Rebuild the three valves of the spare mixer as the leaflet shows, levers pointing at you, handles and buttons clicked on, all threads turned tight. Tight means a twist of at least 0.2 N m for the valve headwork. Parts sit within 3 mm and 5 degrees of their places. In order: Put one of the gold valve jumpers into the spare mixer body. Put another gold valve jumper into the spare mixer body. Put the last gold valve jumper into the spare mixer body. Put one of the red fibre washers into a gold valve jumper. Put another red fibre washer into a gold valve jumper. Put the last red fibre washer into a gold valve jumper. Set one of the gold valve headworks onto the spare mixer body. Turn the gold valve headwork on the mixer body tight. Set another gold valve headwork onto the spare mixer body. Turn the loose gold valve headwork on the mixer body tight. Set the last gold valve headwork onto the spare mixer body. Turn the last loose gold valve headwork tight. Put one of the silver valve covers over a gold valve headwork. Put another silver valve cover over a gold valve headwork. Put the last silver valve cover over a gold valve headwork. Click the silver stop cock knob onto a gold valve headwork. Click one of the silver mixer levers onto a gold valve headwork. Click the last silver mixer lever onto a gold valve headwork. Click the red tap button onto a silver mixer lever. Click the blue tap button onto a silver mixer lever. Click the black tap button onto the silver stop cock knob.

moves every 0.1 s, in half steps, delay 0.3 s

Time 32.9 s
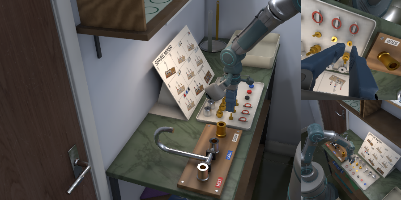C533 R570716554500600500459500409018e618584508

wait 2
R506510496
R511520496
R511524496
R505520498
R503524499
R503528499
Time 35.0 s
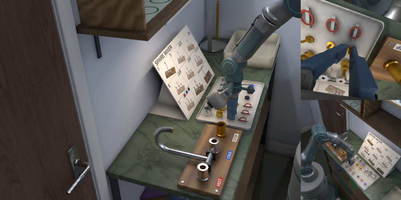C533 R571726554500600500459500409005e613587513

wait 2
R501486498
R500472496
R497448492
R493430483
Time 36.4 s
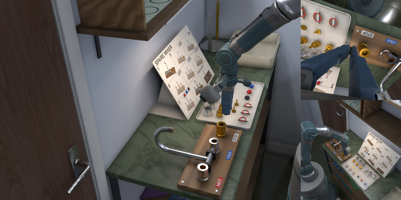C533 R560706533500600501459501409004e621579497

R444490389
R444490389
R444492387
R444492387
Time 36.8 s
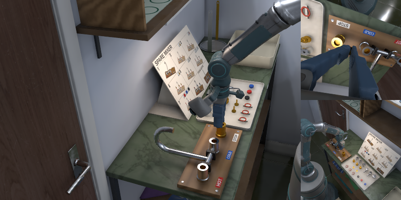C533 R549704512500600500459500409004e618579489

R444492389
R444492392496500503500
R453494403
R460498420
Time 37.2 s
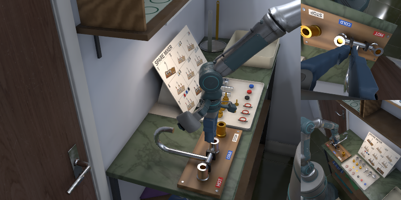C533 R537703489500600499459500409004e613580483

R474504445
R483508467
R494506486
hold
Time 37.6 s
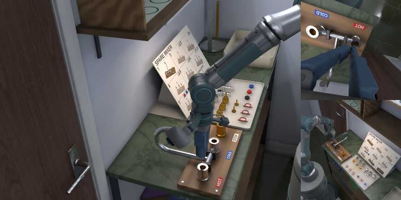C533 R528702471500600499459499409004e607583476

R503498499
hold
hold
hold
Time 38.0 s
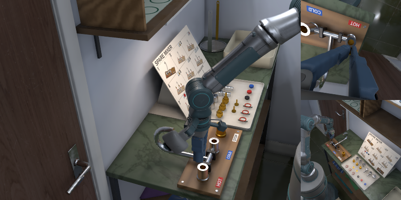C533 R526703469499600498459498409004e604584475

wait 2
R511502496
R519508494
R521516493
R517518493
R511516496
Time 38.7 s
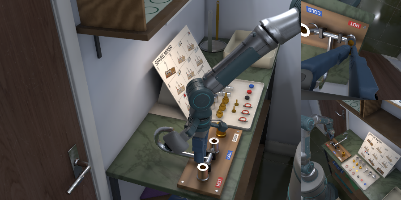C533 R527704468499600498459498409004e604584475

R505512498
R503510499
R503510499
R503510499
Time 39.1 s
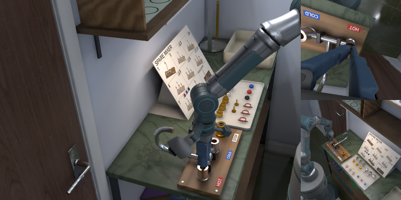C533 R530708467499600498459498409004e604584474

R503508499
R503504499
hold
hold
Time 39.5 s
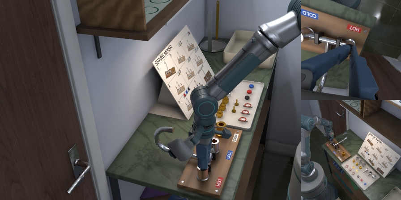C533 R530710467499600498459498409004e603585474

R503498499500500500511
hold
hold
hold
hold
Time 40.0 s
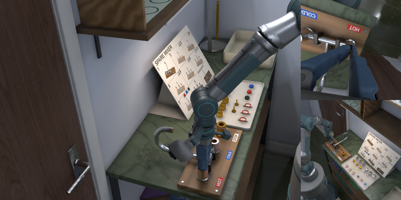C533 R530711467499600498459498409007e603585474

hold
R503486499
R503474499
R509460513
R518454536
R532464570
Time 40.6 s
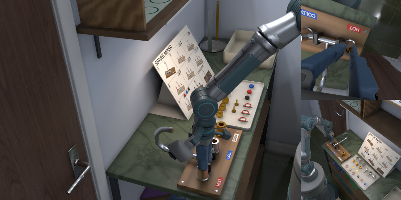C533 R530710467499600498459498409017e603585474

R545482594
R554500607
R553506609
R552510611503500499500
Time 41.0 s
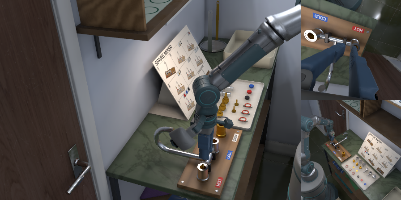C533 R533703474499600498459497409017e609582477

R552510611
R552510611
R555508610
R552508611
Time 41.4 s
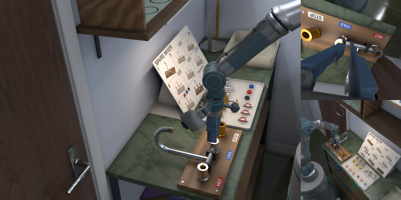C533 R543704495499600497459497409017e615579484

R555508610
R552510611
R554510612505498498500
R552510611
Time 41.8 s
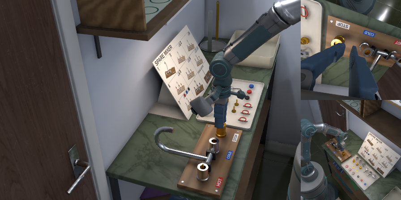C533 R553706517499600497459497409017e619579491

R553510609
R552510611
R551514608
R545518594
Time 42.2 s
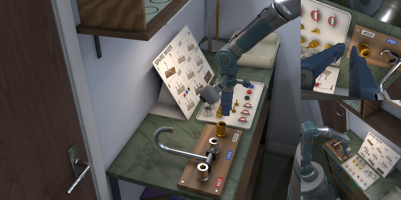C533 R563708539499600498460498409017e620580499

R536522576
R523524547
R513522524
R504512506
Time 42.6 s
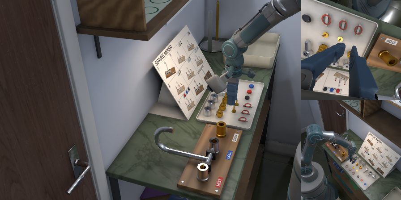C533 R572711560499600498460498409017e620583510

hold
hold
hold
hold
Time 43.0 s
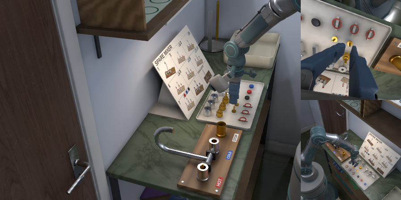C533 R575716567500600499459499409017e619585515

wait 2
R506510496
R510520494
R510524494500502500500
R505520498
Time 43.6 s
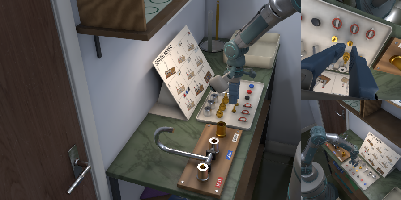C533 R575716567500600500460499409017e619585515

R503524499
R503528499
R502526501
R502520501
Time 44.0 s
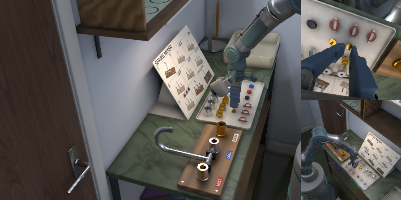C533 R576721566500600500459499409017e618586517

hold
R503502499
hold
hold
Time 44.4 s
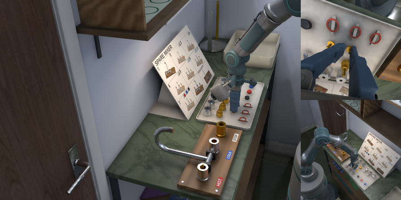C533 R577726567500600499459499409017e616589520

R501498498
R501498498500500500483
hold
hold
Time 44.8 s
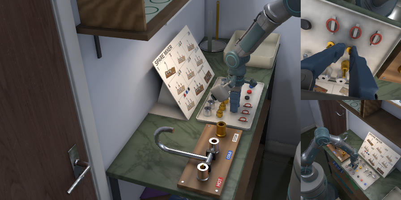C533 R577726567500600500459499409017e616589520

hold
hold
hold
hold
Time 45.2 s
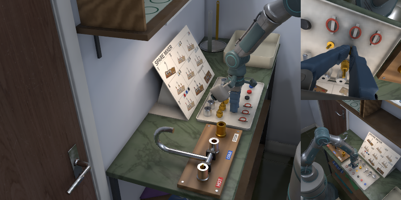C533 R577726567500600499459499409005e616589520

hold
R501486498
R500474496
R493452483
R482440464
R467438437
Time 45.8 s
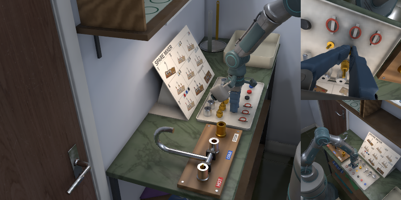C533 R577726567500600499459499409004e616589520

R453448414
R444458401
R443466395
R444472392
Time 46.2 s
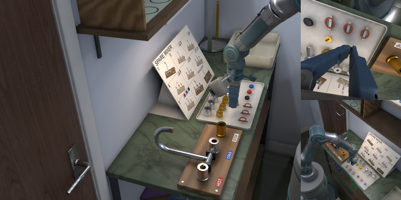C533 R573715560500600500459500409004e619584511

R444474392
R442472393495500502500
R442472393
R442472393
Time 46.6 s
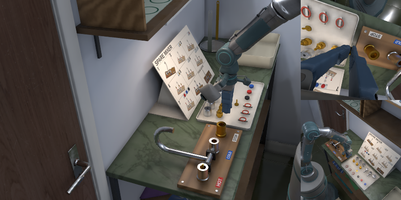C533 R562708540500600501459501409004e619580499

R445476395
R451484406
R459494421
R474506449
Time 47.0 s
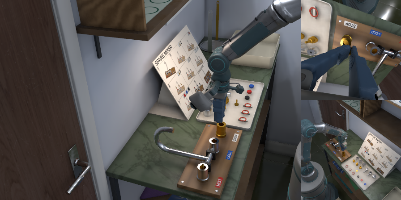C533 R550703519500600499459499409004e618579491

R487514473
R496512489
hold
R503498499499500502500
